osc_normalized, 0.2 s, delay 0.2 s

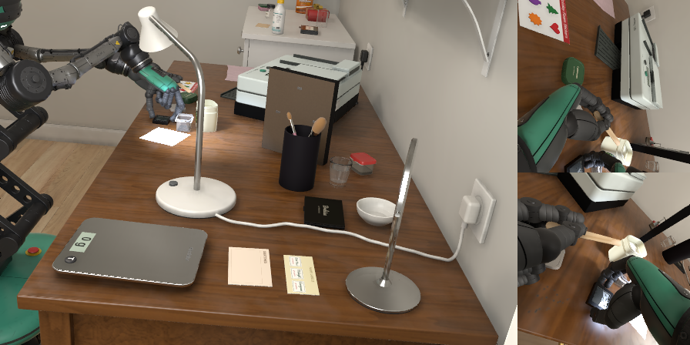R 485 93 18, 0 -4 -100, 100 -7 1, 42, tips 14 16 124, 24 73 125, 7 73 125, -10 43 56, -22 42 51. L 503 191 90, 85 -52 -2, -44 -73 53, 0, tips 14 -45 123, 23 -50 124, 6 -55 126, -11 -43 56, -22 -42 51. Base. Camera 737 -1382 529, 1 91 -41, 100 3 9

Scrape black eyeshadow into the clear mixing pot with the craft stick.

[-0.043, -0.022, 0.090, 0.142, -0.001, 0.041, 0.51, 0.000, 0.048, 0.000, 0.001, -0.030, 0.001, 0.000, -0.036, 0.000, 0.000, 0.000, 0.000, 0.000, 0.000, 0.000, -0.056, -0.067, 0.077, 0.029, -0.137, -0.171, 0.99, 0.000, 0.000, 0.006, 0.000, 0.000, 0.000, 0.000, 0.000, 0.000, 0.000, 0.000, 0.000, 0.000, 0.000, 0.000, 0.000, 0.000, 0.000]
